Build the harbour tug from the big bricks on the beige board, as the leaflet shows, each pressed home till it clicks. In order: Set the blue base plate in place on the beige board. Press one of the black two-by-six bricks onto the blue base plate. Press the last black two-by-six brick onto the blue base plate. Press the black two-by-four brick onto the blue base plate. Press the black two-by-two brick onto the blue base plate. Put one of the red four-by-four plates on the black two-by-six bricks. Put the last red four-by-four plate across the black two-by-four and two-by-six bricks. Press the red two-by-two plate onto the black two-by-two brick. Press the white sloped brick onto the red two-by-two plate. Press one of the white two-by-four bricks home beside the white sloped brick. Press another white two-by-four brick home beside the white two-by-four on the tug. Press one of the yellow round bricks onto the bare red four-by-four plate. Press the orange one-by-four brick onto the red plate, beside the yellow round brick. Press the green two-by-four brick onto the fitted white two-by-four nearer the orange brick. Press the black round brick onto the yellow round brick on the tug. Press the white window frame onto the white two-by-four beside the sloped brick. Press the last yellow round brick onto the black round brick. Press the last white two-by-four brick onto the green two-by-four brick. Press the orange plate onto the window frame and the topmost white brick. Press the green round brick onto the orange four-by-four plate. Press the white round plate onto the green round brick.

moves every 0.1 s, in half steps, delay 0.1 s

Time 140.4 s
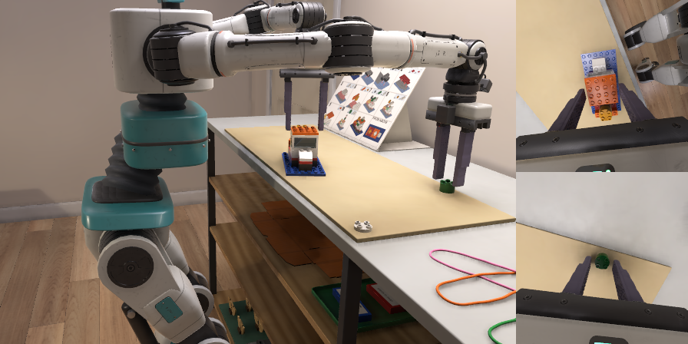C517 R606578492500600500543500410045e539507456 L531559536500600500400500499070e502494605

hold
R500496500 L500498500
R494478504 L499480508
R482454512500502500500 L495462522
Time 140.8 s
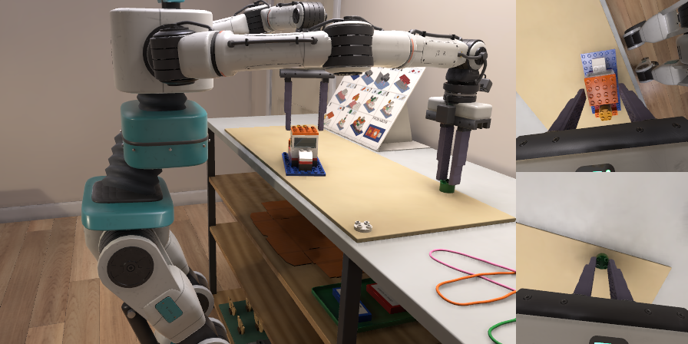C517 R606578492500600500543500410025e539507456 L531559536500600500400500499070e502494605

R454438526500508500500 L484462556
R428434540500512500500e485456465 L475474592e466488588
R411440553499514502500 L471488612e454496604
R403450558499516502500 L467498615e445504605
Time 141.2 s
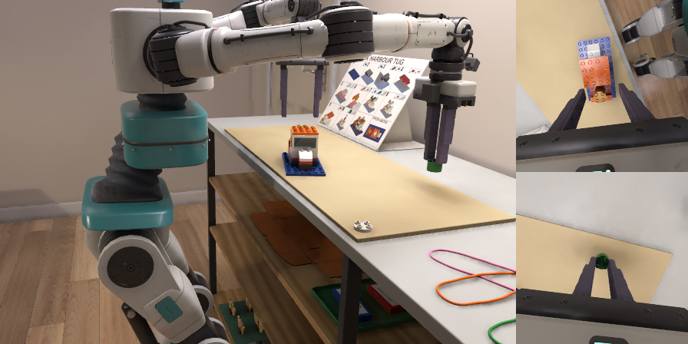C517 R596566497501600500538500408025e537500450 L528552548501600500400501499070e498490617

R400458559501518503500 L468506613
R398464558501518503500 L468508613
R396468559501518503500 L470512609
R395472561501518503500 L472514599
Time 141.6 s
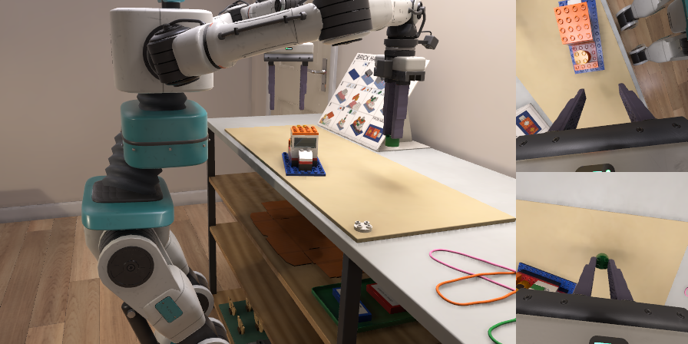C517 R575556510501600500526500403024e534493446 L521552573501600500400501499070e484493639

R395476561501518503500e499472522 L479516574e446514548
R394480563501518503500e500468530 L488514547e463508530
R394484563501518503500e502470540 L494508524e481504514
R397490560501516503500
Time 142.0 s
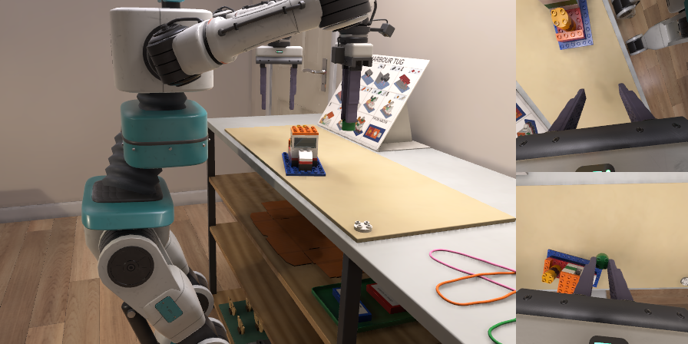C517 R552550523501600500512500401024e534487450 L516555590501600500400501500070e472497650

R413498549501514503500
R435504539501512503500 L501500498500500500500
R460508526501508503500
R481510514
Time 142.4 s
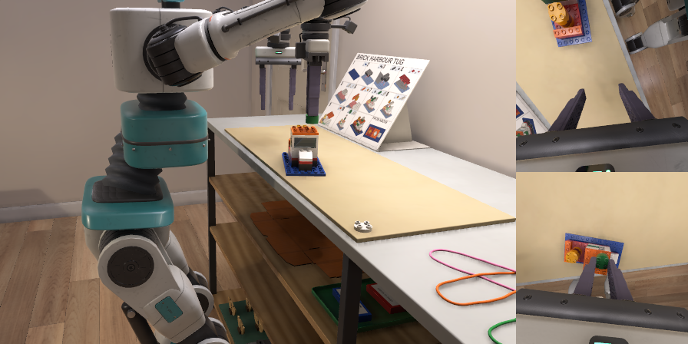C517 R533549534500600500501500400024e534483459 L516556591500600500400500500070e472497651

R492508503
hold
hold
hold
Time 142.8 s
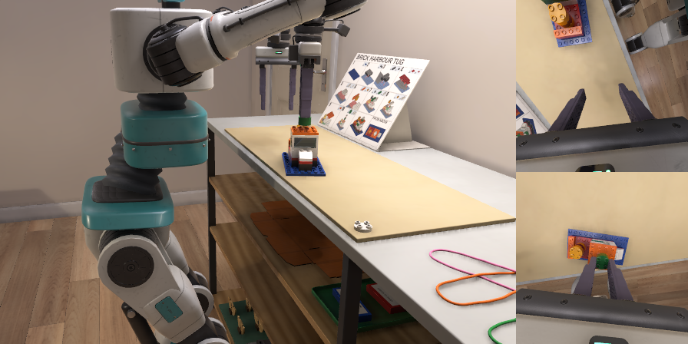C517 R530551536500600500500500400024e535483460 L516556591500600500400500500070e472497651

hold
hold
R502500501
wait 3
R500508500
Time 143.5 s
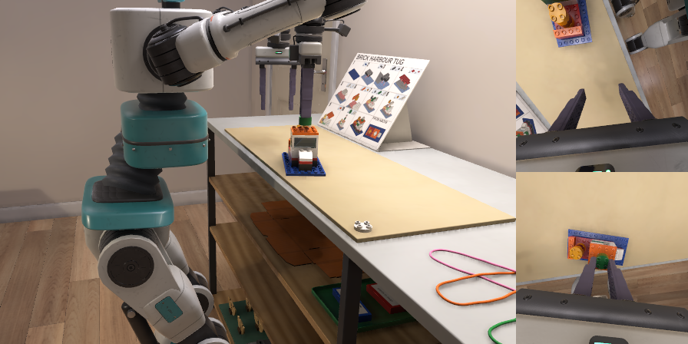C517 R531550536500600500500500400024e535483460 L516556591500600500400500500070e472497651

R499514502498498499500
R499516502
R500514500
R500518500
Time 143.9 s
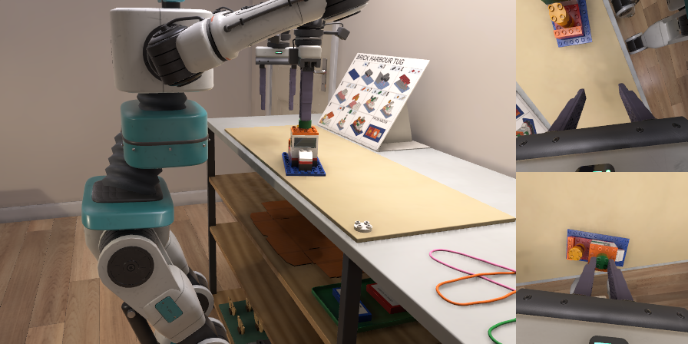C517 R531552536500600500501500400024e535484461 L516556591500600500400500500070e472497651

R500524500
R500522500 L502502501
hold
hold
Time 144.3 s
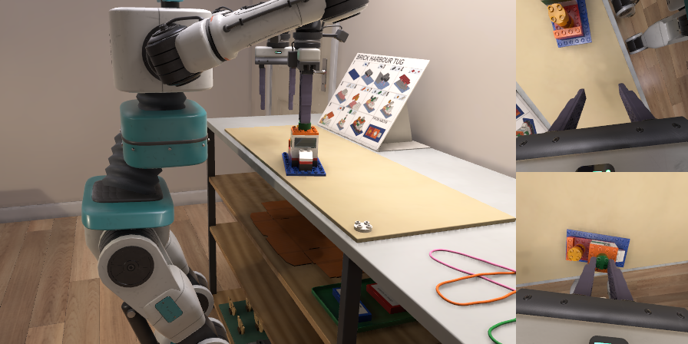C517 R531554536501600500501500400025e535484461 L515556590501600500400501500070e472497651

hold
R500510500
R500502500499500502513
R500500500
hold
